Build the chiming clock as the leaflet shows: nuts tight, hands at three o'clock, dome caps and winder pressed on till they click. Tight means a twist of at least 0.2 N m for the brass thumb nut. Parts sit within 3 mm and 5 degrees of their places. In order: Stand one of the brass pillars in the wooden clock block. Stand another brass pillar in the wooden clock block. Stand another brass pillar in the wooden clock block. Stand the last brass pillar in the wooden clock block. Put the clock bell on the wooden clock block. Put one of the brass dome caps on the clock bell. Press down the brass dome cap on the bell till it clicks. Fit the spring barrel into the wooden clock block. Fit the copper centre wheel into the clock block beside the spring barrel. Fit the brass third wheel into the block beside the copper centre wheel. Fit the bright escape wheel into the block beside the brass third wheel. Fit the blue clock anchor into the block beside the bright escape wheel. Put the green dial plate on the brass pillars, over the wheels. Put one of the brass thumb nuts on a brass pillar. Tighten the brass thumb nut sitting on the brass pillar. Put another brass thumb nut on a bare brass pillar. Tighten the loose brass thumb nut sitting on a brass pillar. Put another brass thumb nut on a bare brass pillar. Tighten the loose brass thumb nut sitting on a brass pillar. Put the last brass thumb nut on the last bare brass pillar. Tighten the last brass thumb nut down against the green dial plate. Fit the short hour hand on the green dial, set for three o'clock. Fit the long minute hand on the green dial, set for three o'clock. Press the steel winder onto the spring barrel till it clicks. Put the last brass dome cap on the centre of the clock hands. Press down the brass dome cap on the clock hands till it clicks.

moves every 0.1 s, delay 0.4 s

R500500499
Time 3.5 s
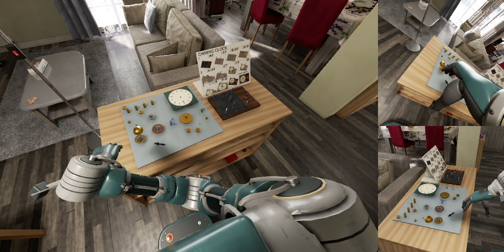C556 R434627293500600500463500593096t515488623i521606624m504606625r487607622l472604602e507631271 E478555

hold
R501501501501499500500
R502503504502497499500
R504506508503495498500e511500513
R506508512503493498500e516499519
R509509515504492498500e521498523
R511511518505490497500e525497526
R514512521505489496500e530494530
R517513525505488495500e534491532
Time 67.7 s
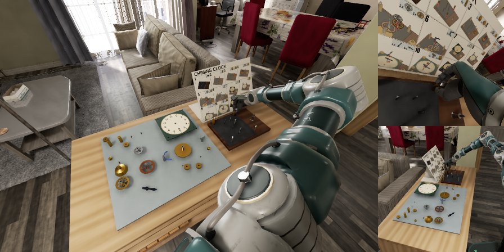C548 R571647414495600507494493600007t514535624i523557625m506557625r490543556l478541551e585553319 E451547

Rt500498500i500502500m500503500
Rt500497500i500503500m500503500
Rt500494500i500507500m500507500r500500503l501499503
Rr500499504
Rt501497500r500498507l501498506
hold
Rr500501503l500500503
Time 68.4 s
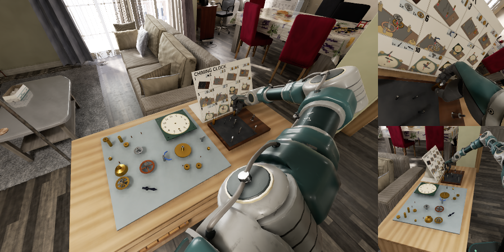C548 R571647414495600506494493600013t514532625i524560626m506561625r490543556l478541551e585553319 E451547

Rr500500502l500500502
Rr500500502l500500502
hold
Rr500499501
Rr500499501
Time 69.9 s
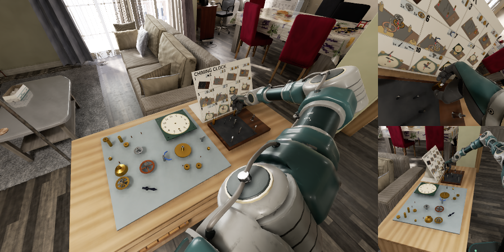C548 R571647413495600506494493600024t515527625i524566626m506566625r490540566l478539559e585553319 E451547

R496476497t500498500i500502500m501502500
R486471494500499500500t500497500i500504500m501503500
R473473490500496499500
R459480487500494499500m500502500
R450485485500493499500
R445489484500492500500
R445492483500492499500
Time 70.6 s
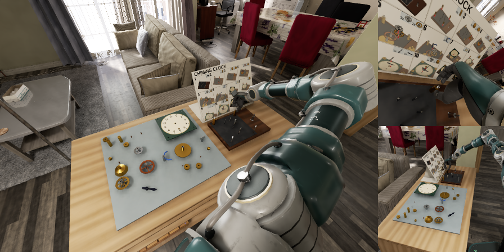C548 R569639413495600507494493600027t515525625i524568626m506568625r490540566l478539559e587549317 E451547

R445496482499492499500
R445497483499492500500
R445498484500491500500
R445499483500491499500
R445500483499492499500
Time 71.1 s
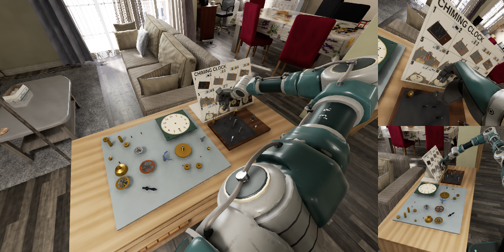C548 R545632406496600506481493598031t515524625i524570626m507570625r490540566l478539559e587545316 E451547

R445500483499492499500
R446499483500492500500
R446499483500492500500
R446499483500492499500
R445499483500491499500
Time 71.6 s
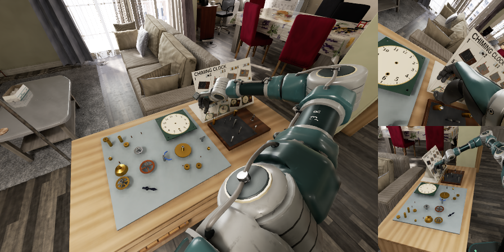C548 R518631398497600504467495594031t515524625i524570626m507570625r490540566l478539559e583552321 E451547

R446499483500491499500e472522517
R446499484500492500500e470520516
R446499484500492500500e466520516
R446500483499492500500
R446499483499491499500
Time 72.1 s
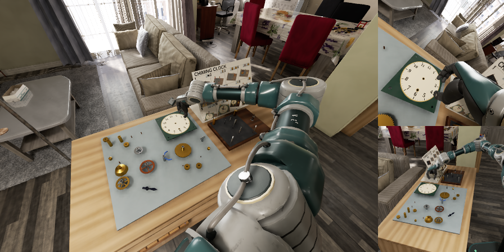C548 R490631390498600503454496589031t515524625i524570626m507570625r490540566l478539559e574564329 E451547

R446499483500492499500
R446499483500492500500
R446499483500492500500
R446501484500491500500
R446504483500491499500e453510504
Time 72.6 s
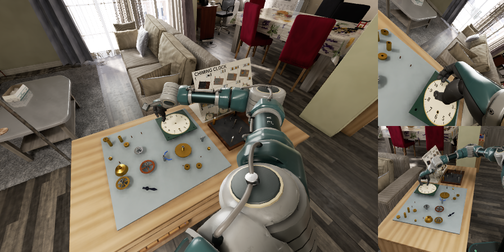C548 R462631383498600502441498581031t515524625i524570626m507570625r490540566l478539559e556574336 E451547

R447508483500492499500e453509501
R448510484500493500500e453510498
R450513484500493500500e454511495
R454514485500493500500e457509493
R467517488500495500500
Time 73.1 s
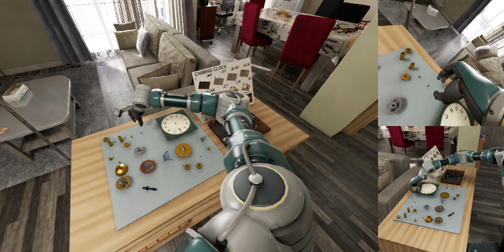C548 R435632375499600501430499571031t515524625i524570626m507570625r490540566l478539559e534582340 E451547

R481519493500497501500
R493513497
hold
R500499499501500500500
hold
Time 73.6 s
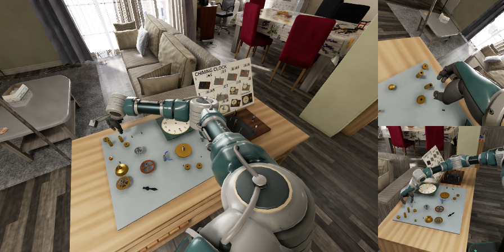C548 R411639368501600500422501562031t515524625i524570626m507570625r490540566l478539559e512587338 E451547

hold
hold
hold
hold
R501499498
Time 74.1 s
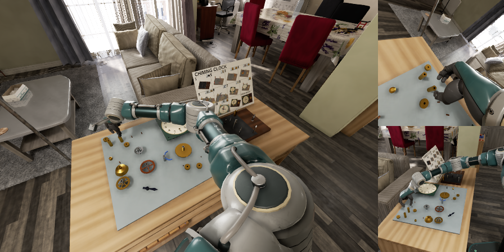C548 R409643368500600500421500561031t515524625i524570626m507570625r490540566l478539559e510588337 E451547

R502499499
R502499500
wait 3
R500507498t500505500i500495500m500495500
R501515498t500505499i500497499m500498499
R501519499t501509498i499495499m500496499r500500497l501500498
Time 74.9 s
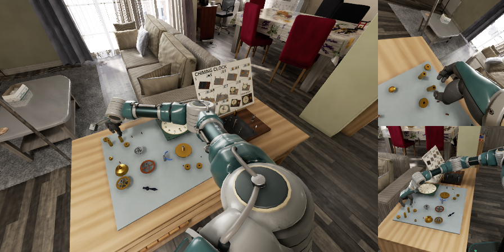C548 R410643368500600500421500561031t515524625i524570626m507570625r490540566l478539559e511588337 E451547

R500516500t500501500i500499500m499500500r499500500l501500500
R500514498t500503500i500498500m500498500r499500500
R501513498t500505499i500497499m500497499r500501498l500501498
Rt500499500i500499500m500501500r500500501l500500501
R500503499t500496501i500501501m500500501
Rr500500502
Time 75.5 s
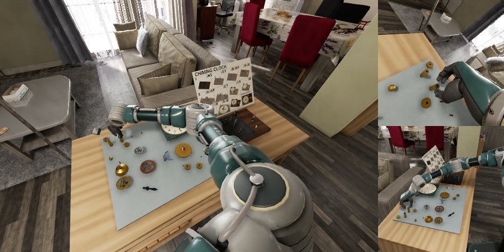C548 R410649368500600500421500561019t516531623i523565625m506566625r490540564l479539558e510591336 E451547

Rt500503500i500496500m500496500
Rt500505500i500494500m500495500
Rt500505500i500494500m500495500
Rt500504500i500494500m500495500
Rt499500500i500494500m500495500
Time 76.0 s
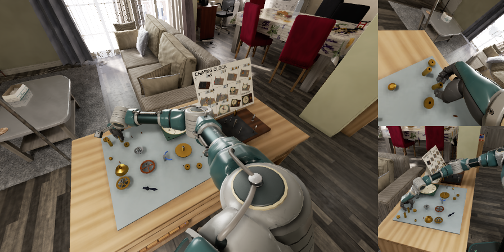C548 R410653368500600500421500561021t515529624i524565626m506565625r490540566l479539560e510593335 E451547

Rt500499500i500499499m500495500
Rm500495500
Rt501507498i499496499m500499499l500500499
Rt501510497i499494499r500500497l500500497
Rt500508498i499495499
